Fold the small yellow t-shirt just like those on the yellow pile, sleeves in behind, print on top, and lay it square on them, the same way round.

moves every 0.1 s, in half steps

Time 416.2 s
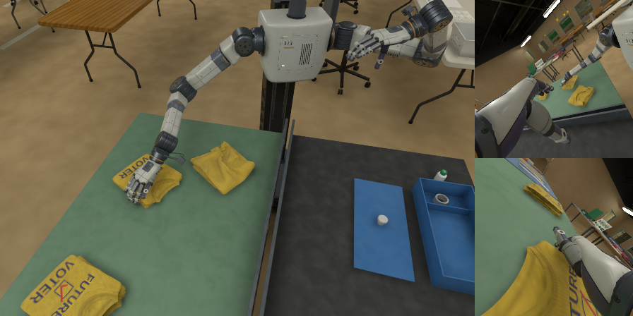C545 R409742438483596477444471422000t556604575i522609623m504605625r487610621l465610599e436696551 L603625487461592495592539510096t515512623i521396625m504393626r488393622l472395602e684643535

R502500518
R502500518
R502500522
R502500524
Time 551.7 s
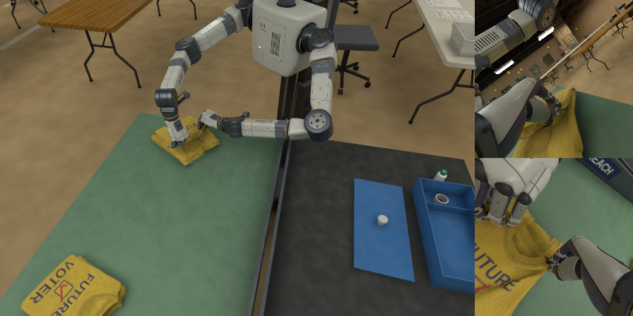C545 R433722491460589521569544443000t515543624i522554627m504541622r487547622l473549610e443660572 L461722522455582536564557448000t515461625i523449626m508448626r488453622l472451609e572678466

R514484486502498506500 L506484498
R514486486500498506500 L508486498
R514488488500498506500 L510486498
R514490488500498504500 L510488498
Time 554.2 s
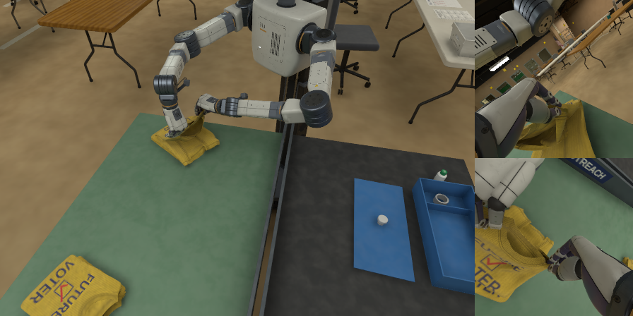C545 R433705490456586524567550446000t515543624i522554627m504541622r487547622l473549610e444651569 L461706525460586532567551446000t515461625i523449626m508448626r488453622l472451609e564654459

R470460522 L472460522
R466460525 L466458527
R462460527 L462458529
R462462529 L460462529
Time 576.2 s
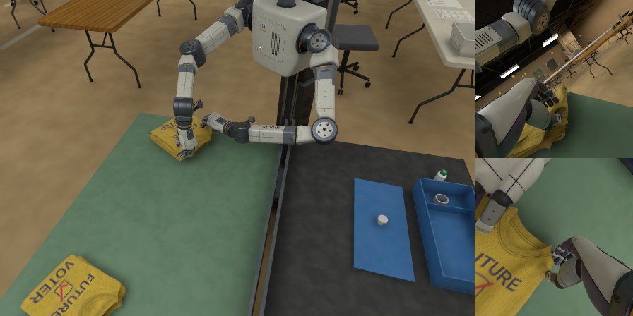C545 R438727488443579524562560449021t515529624i521565625m504565625r487565622l473567609e449660566 L466727525450577540560564452021t515471624i521435625m504435625r487435622l472433609e581692475

hold
R504498496 L506500496
R508498492500500498500 L510498492
R512496488498500498500 L516496488
R514496488498500496500 L518496486
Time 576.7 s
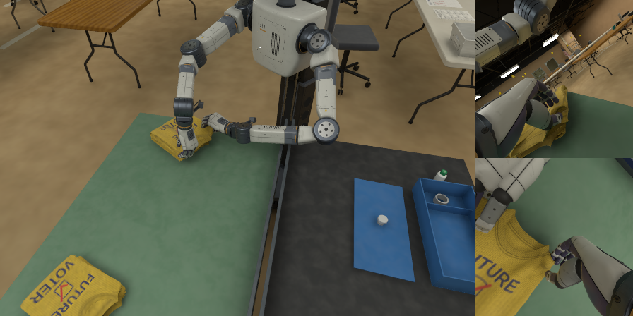C545 R439727487444579524562559449021t515529624i521565625m504565625r487565622l473567609e450660565 L468727523450577540560564452021t515471624i521435625m504435625r487435622l472433609e583692475

R514494486498498496500 L518496486
R514492486496498496500 L520494486
R514490484494500496500 L522490484e520484490
R512488484494500494500 L522486484498500498500
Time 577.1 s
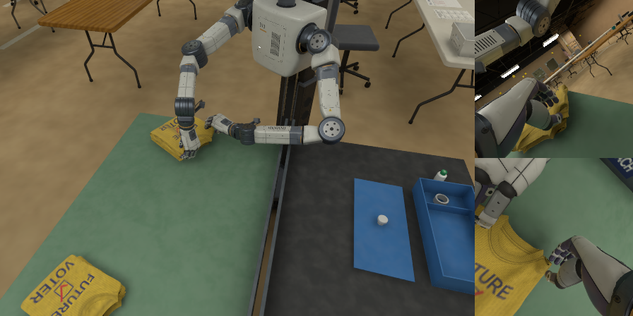C545 R442725484446581521564556448021t515529624i521565625m504565625r487565622l473567609e452660564 L472726520450577540560564452021t515471624i521435625m504435625r487435622l472433609e587690474

R510482484492500492500 L520480484498500496500
R510476484490498492500 L520474486496500496500
R508472486488498490500 L522468486496500494500
R506470486488498488500 L522464486496500494500
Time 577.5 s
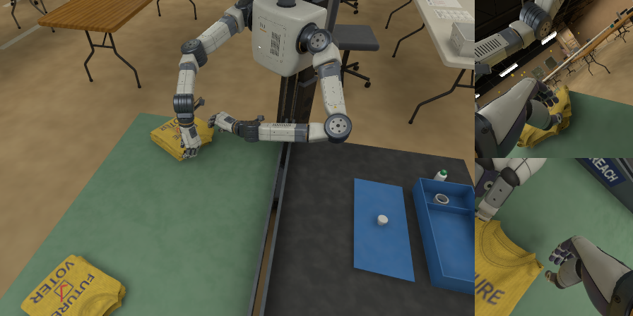C545 R444722481450585516567550446021t515529624i521565625m504565625r487565622l473567609e451659564 L476721517452579538561561450021t515471624i521435625m504435625r487435622l472433609e591684469

R500466486486500488500 L522462484494500492500
R498466488488500488500 L522464486494502492500
R490466490490500488500 L520462486494500492500
R488468490490500486500 L520462486494500492500
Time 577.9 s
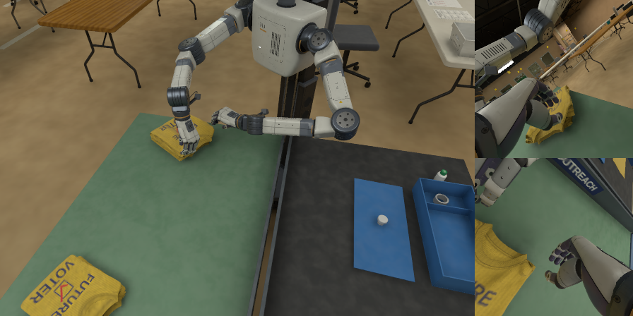C545 R444714478458591507572538442021t515529624i521565625m504565625r487565622l473567609e448657566 L481713514457583535565555448021t515471624i521435625m504435625r487435622l472433609e594674465

R484468492490500488500 L520460486494500492500e512450480
R480468494490500488500 L518462488494502492500
R478470494490500490500 L516462490494500494500
R478472496492500490500 L514466492496500494500
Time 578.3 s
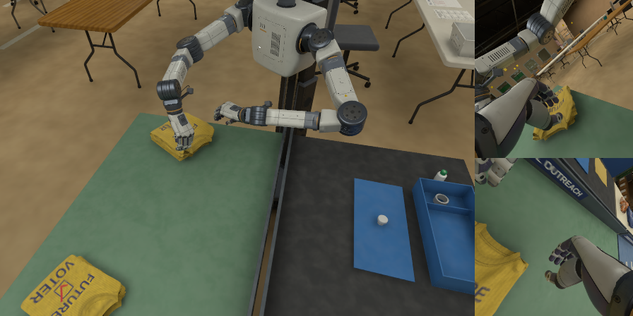C545 R441708476466594501575527439021t515529624i521565625m504565625r487565622l473567609e446656568 L485705511461587531567550445021t515471624i521435625m504435625r487435622l472433609e597665461

R478474498492500490500 L512470494496500494500
R478476498492500490500 L510472494496500494500
R478482500494500492500 L508474494496500494500
R480484500496500494500 L508478494
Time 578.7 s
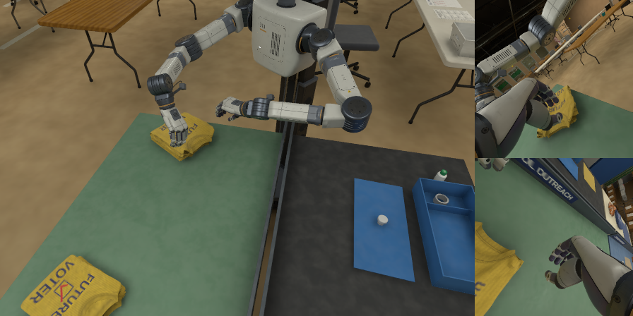C545 R437703475472596496576519438021t515529624i521565625m504565625r487565622l473567609e445655569 L487699510465589528570545444021t515471624i521435625m504435625r487435622l472433609e598660460

R480486500496500496500 L506482496498500498500
R484488500496500496500 L504482496498500498500
R486490502496500496500 L504486498498500496500
R488492502 L504488498
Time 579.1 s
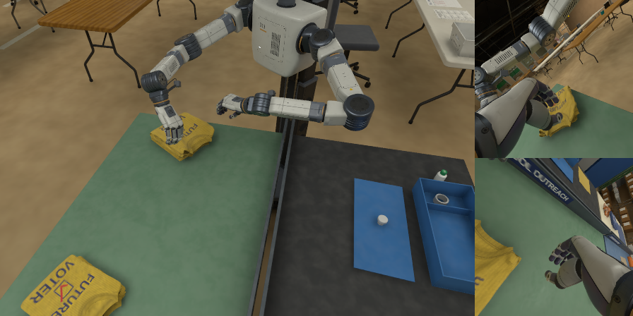C545 R434701475475597493577515438021t515529624i521565625m504565625r487565622l473567609e444654570 L488696509466590527570543443021t515471624i521435625m504435625r487435622l472433609e599658460

R492494500 L502492500
hold
L500500500
hold
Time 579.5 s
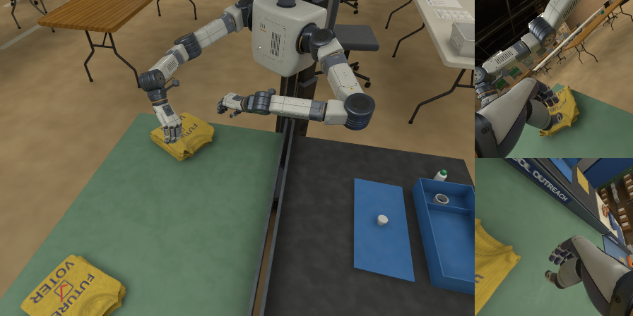C545 R433700476476597493577514438021t515529624i521565625m504565625r487565622l473567609e444654569 L489695509467591527571542443021t515471624i521435625m504435625r487435622l472433609e599657460

hold
R496502504500500498500t500488500i500512500m500512500r500511500l500512500
R492506506t500476500i500524500m500520500r500520500l498523500
R490508508t500466500i500534500m500534500r500531500l499529496e494498508
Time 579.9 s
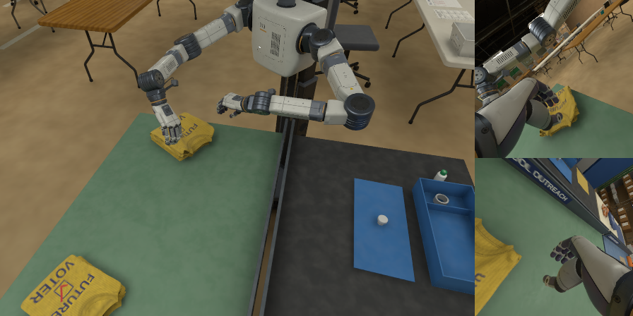C545 R432700476477597493577514438052t515513625i521581626m504579626r487579622l471585610e444654570 L489695509467591527571542443021t515471624i521435625m504435625r487435622l472433609e599657460

R492508508500500498500t500473499i500528499m500529500r500527500l500522494
R490508510t500481498m500521499r500519499l502512495
R488512512500502498500t500491498i500507498r500510499l501508496
R486512514498502498500r500506499l500505497
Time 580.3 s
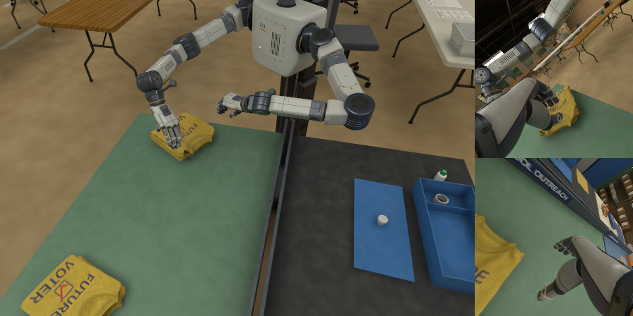C545 R429702478478597493577513437096t515489623i521604624m504605625r487604622l472603603e443654572 L489695509467591527571543443021t515471624i521435625m504435625r487435622l472433609e599657460

R484514514
R484516514500500496500r500502500
R482518516500502496500
R482520518500502496500
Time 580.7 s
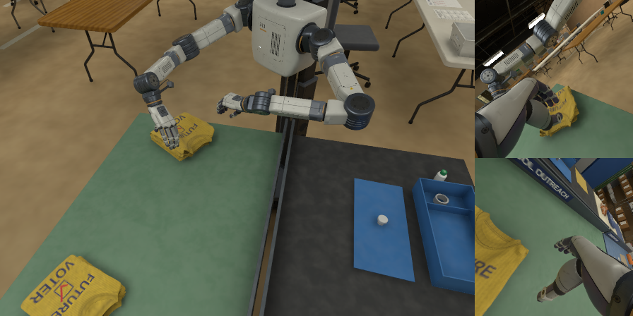C545 R426706482480598492576511436096t515488623i521605624m504606625r487607621l473602603e441657574 L489695509467591527571543443021t515471624i521435625m504435625r487435622l472433609e599657460

R480522518498502496500
R480524518
R478526520498502496500
R480528520500502494500
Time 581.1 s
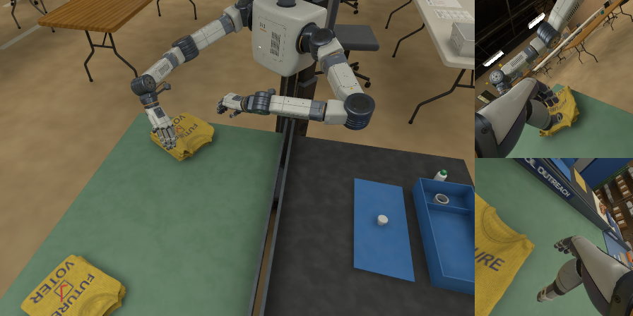C545 R422711486483598491576508435096t515488623i521605624m504606625r487607622l472603603e440660577 L489695509467591527571543443021t515471624i521435625m504435625r487435622l472433609e599657460

R480530518500502494500
R482530516498500496500
R484534516498502496500
R486534514498502494500
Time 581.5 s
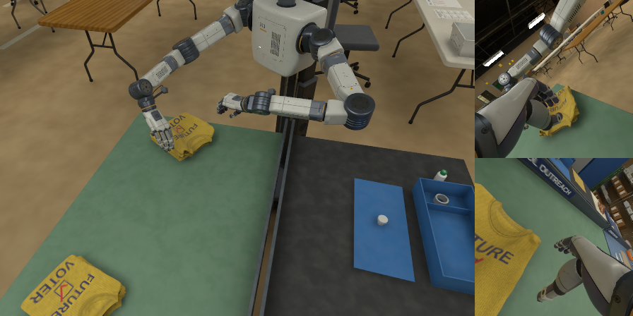C545 R419716489486599491575505435096t515488623i521605624m504606625r487607622l472603603e439663579 L489695509467591527571542443021t515471624i521435625m504435625r487435622l472433609e599657460

R488532512
R492532510500502496500
R494534508500502496500
R496532506498502496500
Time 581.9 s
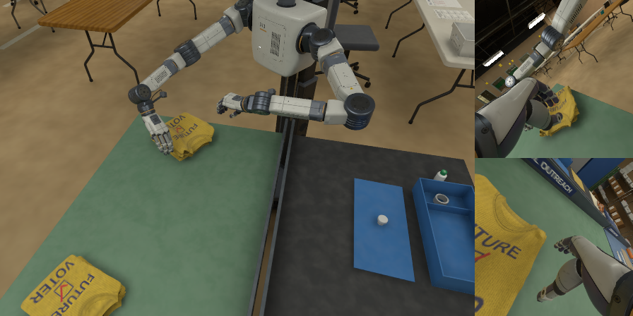C545 R417724491489599490575501433096t515488623i521605624m504606625r487607622l472603603e441666579 L489695509467591527571542443021t515471624i521435625m504435625r487435622l472433609e599657460

R498530504498502496500
R500530504
R502528502
R502526502
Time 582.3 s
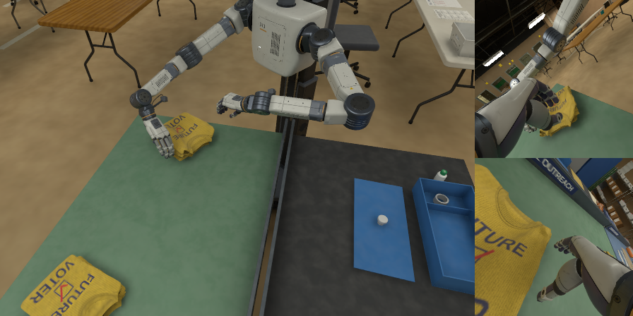C545 R417729491491599489574500433096t515488623i521605624m504606625r487607622l472603603e442668578 L489695509467591527571542443021t515471624i521435625m504435625r487435622l472433609e599657460

R500524502
R500524502
R500522502
R502518500
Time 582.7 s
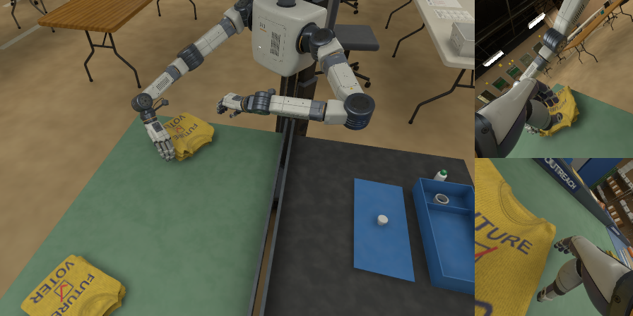C545 R417735492491599489574500433096t515488623i521605624m504606625r487607622l472603603e444670577 L489695509467591527571542443021t515471624i521435625m504435625r487435622l472433609e599657460

R500516500
R500514500
R500512500
R502510500
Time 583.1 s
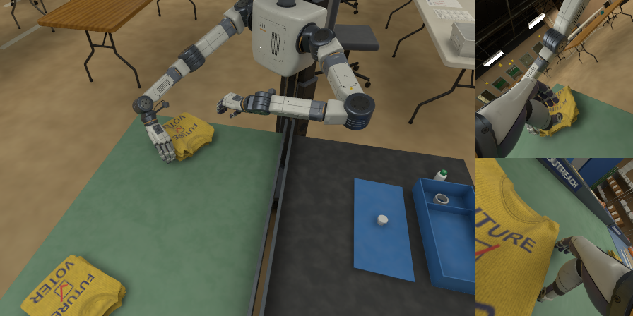C545 R417737492491599489574500433096t515488623i521605624m504606625r487607622l472603603e446670575 L489695509467591527571542443021t515471624i521435625m504435625r487435622l472433609e599657460

R500510500
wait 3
R500500500
hold
hold
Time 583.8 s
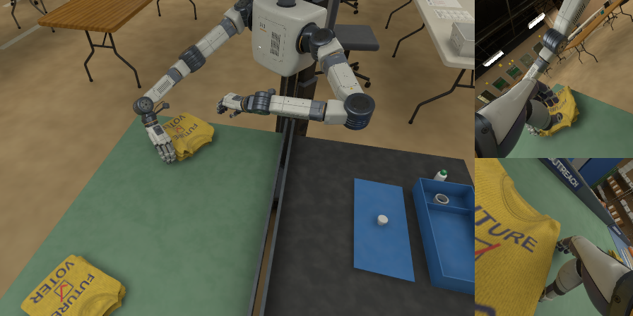C545 R417738492491599489574500433096t515488623i521605624m504606625r487607622l472603603e446670574 L489695509467591527571542443021t515471624i521435625m504435625r487435622l472433609e599657460

hold
R502500502502500500500
R502500504502500498500
R502500506502500498500
R504500506502500498500
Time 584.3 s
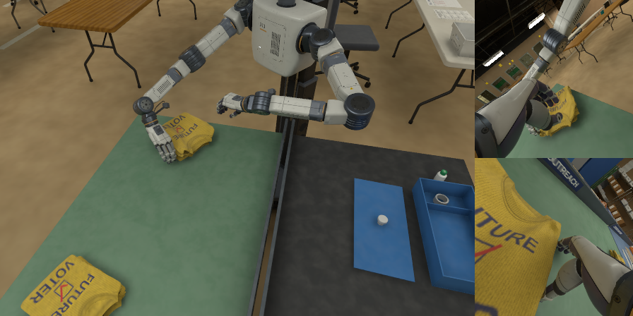C545 R418738492491599490574500433096t515488623i521605624m504606625r487607622l472603603e446670575 L489695509467591527571542443021t515471624i521435625m504435625r487435622l472433609e599657460

R506500506
R506500506502500498500
R506502508502498498500
R506502510504498496500
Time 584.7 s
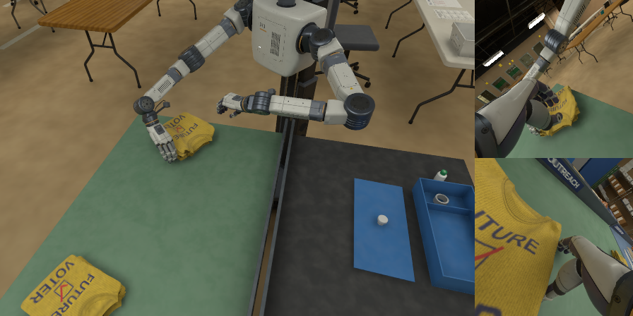C545 R419738494492599492574500433096t515488623i521606624m504606625r487607622l472603603e445671577 L489695509467591527571542443021t515471624i521435625m504435625r487435622l472433609e599657460

R504500510
R504500510504498496500
R506500514504498496500
R508500514504498496500
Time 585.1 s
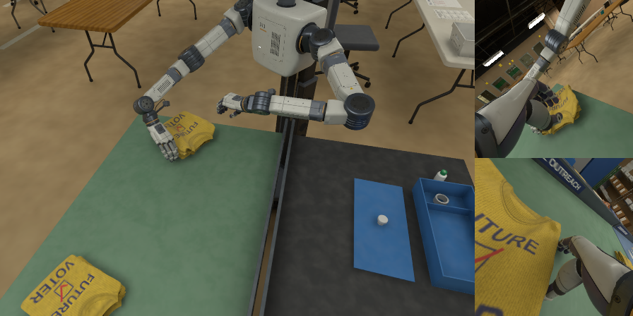C545 R420739496495600494575500434096t515488623i521606624m504606625r487607622l472603603e444672578 L489695509467591527571542443021t515471624i521435625m504435625r487435622l472433609e599657460

R508500516506498496500
R508498516506498496500e488496508
R508498516506498496500
R508500518506498494500
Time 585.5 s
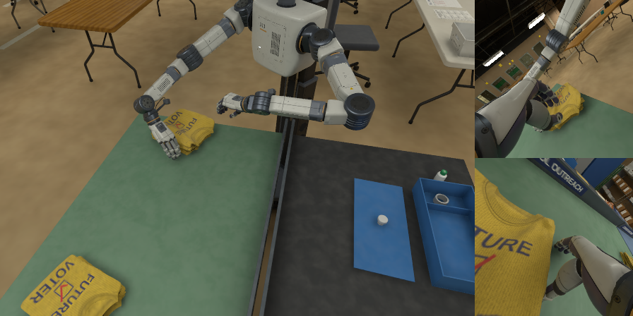C545 R422738500498600498576501435096t515488623i521606624m504606625r487607622l472603603e442672581 L489695509467591527571543443021t515471624i521435625m504435625r487435622l472433609e599657460

R510500518506496494500
R508500520504496496500
R510500520
R512500522502498498500
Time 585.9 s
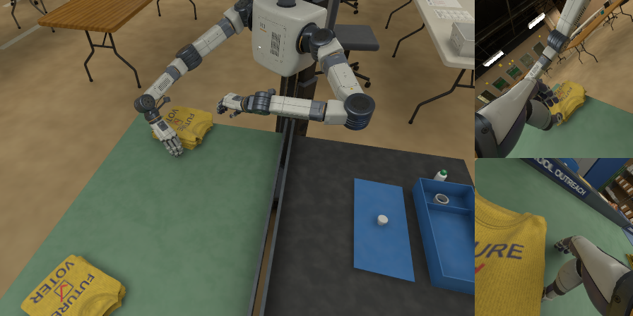C545 R424738503501600501578500437096t515488623i521606624m504606625r487607622l472603603e441673584 L489695509467591527571543443021t515471624i521435625m504435625r487435622l472433609e599657460

R510500522500498500500
R512500522500496500500
R512500522
R512500520
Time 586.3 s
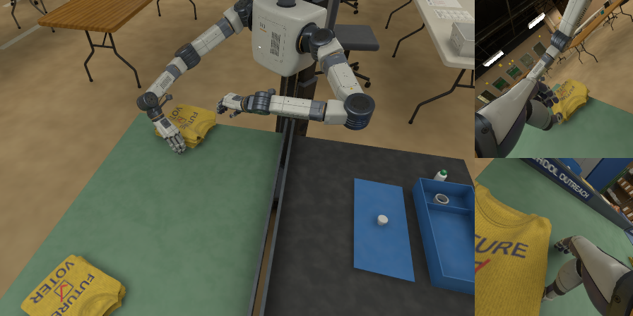C545 R426738508501600501579500439096t515488623i521606624m504606625r487607622l472603603e438676591 L489695509467591527571543443021t515471624i521435625m504435625r487435622l472433609e599657460

R510500520500498498500
R510500520500496498500
R510500520500496500500
R508500518
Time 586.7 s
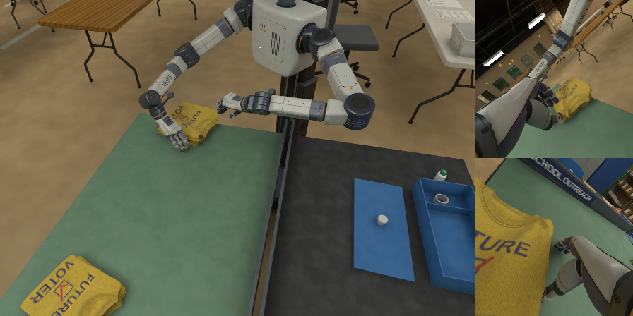C545 R428738512501600501580500440096t515488623i521606624m504606625r487607622l472603603e437677596 L489695509467591527571543443021t515471624i521435625m504435625r487435622l472433609e599657460

R508500516500498500500
R508500516
R508500514500498500500
R506500512500498500500t501500499
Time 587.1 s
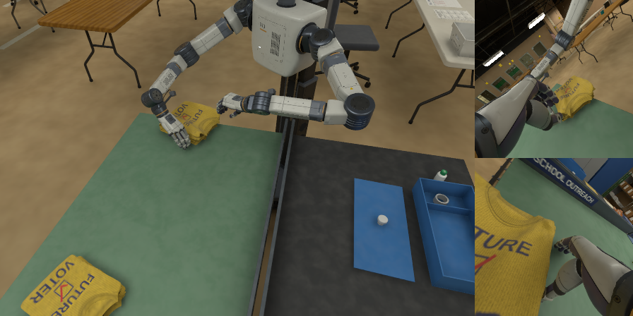C545 R430738515501600501581500441096t515488623i521606624m504606625r487607622l472603603e436678600 L489695509467591527571543443021t515471624i521435625m504435625r487435622l472433609e599657460

R506500512
R506500510t501500500
R504500510500498500500
R504500508t501502501
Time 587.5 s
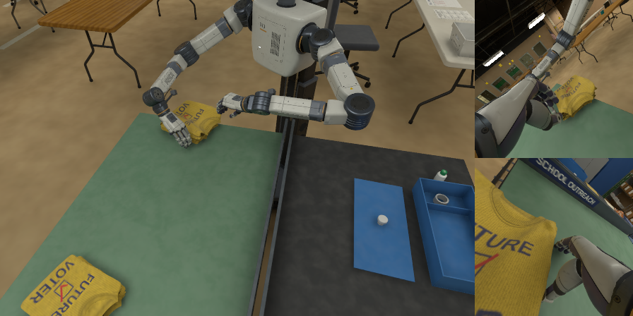C545 R431738517501600501581500442096t515488622i521606624m504606625r487607622l472603603e435679603 L489695509467591527571542443021t515471624i521435625m504435625r487435622l472433609e599657460

R504500508t502503501
R504500506
R504500506t502502500
R504500506t502502500
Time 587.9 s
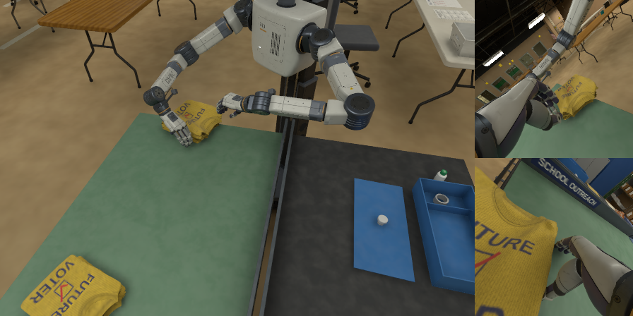C545 R432738519501600501582500443096t515490623i521606624m504606625r487607622l472603603e435679605 L489695509467591527571542443021t515471624i521435625m504435625r487435622l472433609e599657460

hold
hold
Rt502501501
hold
hold
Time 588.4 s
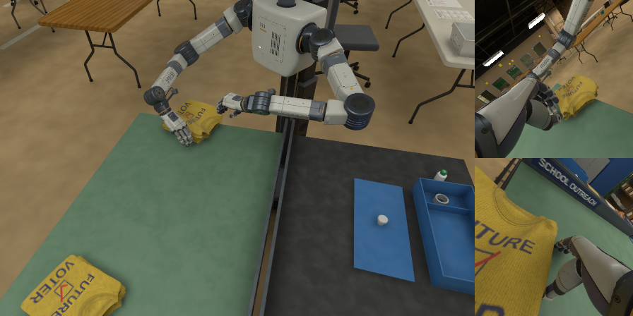C545 R432738519501600501582500443096t516491623i521606624m504606625r487607622l472603603e435679605 L489695509467591527571542443021t515471624i521435625m504435625r487435622l472433609e599657460

hold
hold
Rt501500499
hold
hold
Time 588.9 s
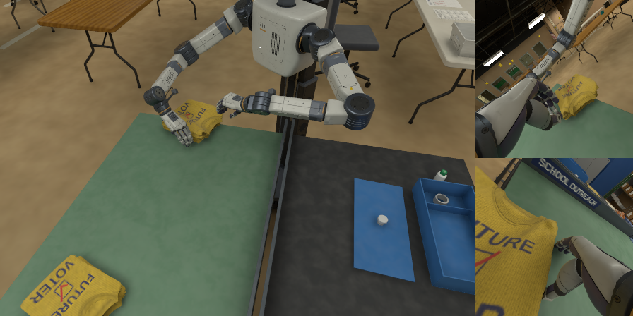C545 R432738519501600501582500443096t516492623i521606624m504606625r487607622l472603603e435679605 L489695509467591527571542443021t515471624i521435625m504435625r487435622l472433609e599657460

Rt501501500
Rt501501501
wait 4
Rt501500499
hold
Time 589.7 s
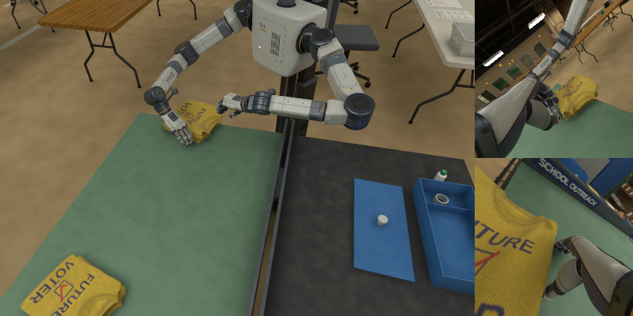C545 R432738519501600501582500443096t516493623i521606624m504606625r487607622l472603603e435679605 L489695509467591527571542443021t515471624i521435625m504435625r487435622l472433609e599657460

hold
Rt500500501
hold
hold
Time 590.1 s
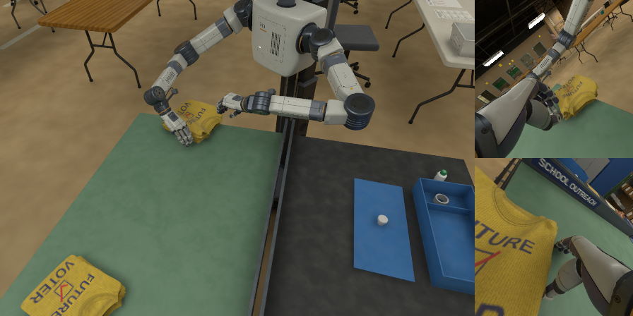C545 R432738519501600501582500443096t516492623i521606624m504606625r487607622l472603603e435679605 L489695509467591527571542443021t515471624i521435625m504435625r487435622l472433609e599657460

Rt500498500
Rt500496499
hold
Rt500497499
hold
hold
Rt500499500
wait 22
R498500498
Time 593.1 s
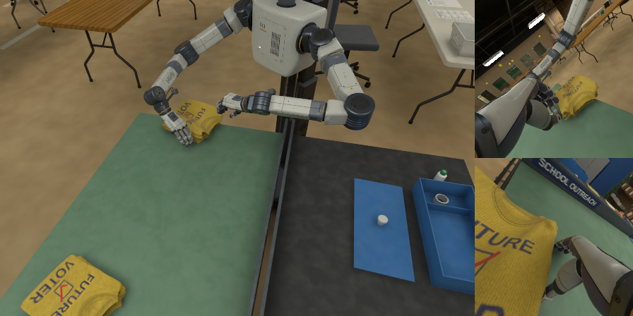C545 R432738519501600501582500443096t515488623i521606624m504606625r487607622l472603603e435679605 L489695509467591527571542443021t515471624i521435625m504435625r487435622l472433609e599657460

R498498496
R498496494
R498494494
R496492494
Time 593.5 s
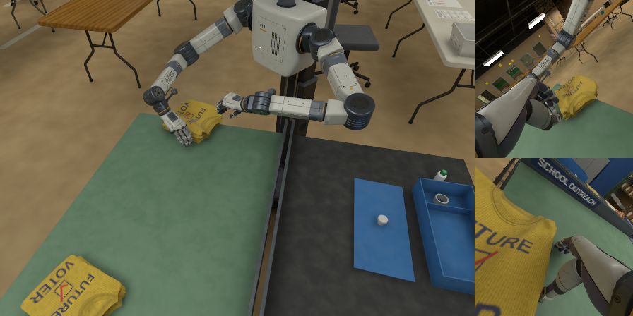C545 R432738518501600501582500443096t515488623i521606624m504606625r487607622l472603603e435679604 L489695509467591527571542443021t515471624i521435625m504435625r487435622l472433609e599657460

R498492494500498500500
R498490496
R498486496
R498482498
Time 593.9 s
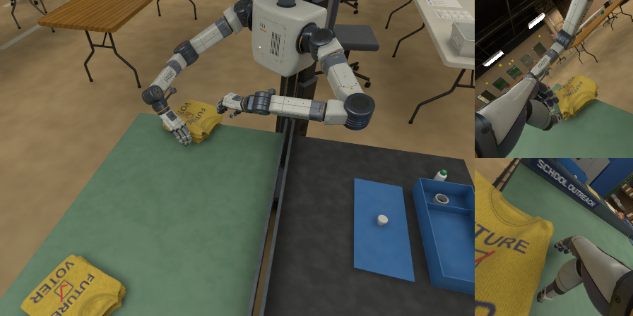C545 R431736517501600501582500443096t515488623i521606624m504606625r487607622l472603603e435678603 L489695509467591527571542443021t515471624i521435625m504435625r487435622l472433609e599657460

R500480500
R500474502500498500500
R502466504502494498500e490480502
R506454512502490498500
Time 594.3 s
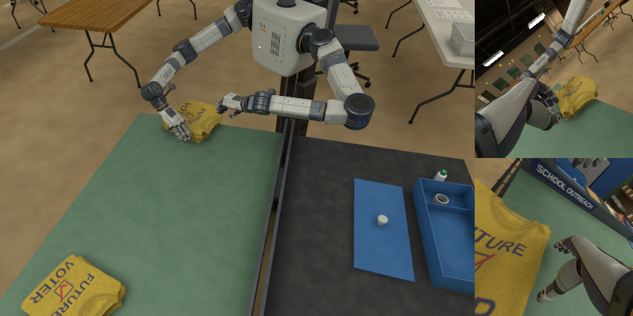C545 R431730517501600502583500445096t515488623i521606624m504606625r487607622l472603603e433675603 L489695509467591527571542443021t515471624i521435625m504435625r487435622l472433609e599657460

R512448520502486498500
R514452530502486500500
R519462536502486500500
R521480548
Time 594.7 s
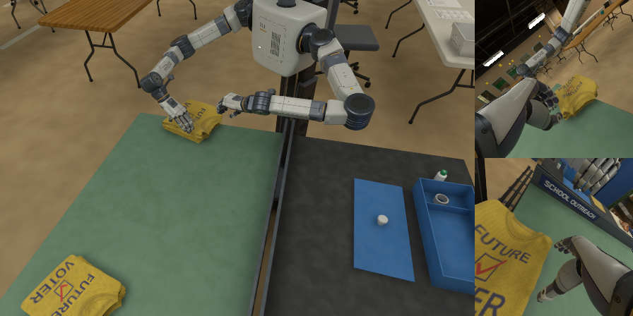C545 R434721523501600503588501453096t515488623i521606624m504606625r487607622l472603603e431672608 L489695509467590527571543443021t515471624i521435625m504435625r487435622l472433609e599657460

R525492556500496498500
R527502566
R527502566
R521504552e497498556
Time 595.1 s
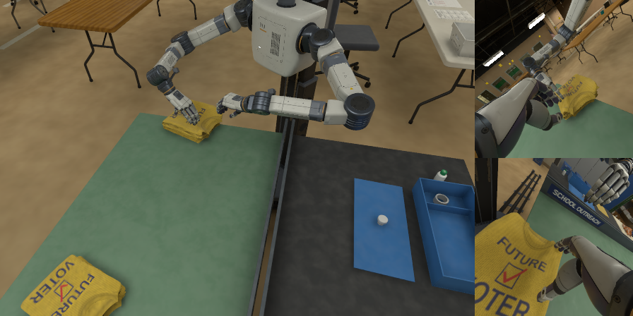C545 R439720535501600503589500455096t515488623i521606624m504606625r487607622l472603603e429673621 L489695509467591527571543443021t515471624i521435625m504435625r487435622l472433609e599657460

R515506534
R508512518
R506518512
R504524508
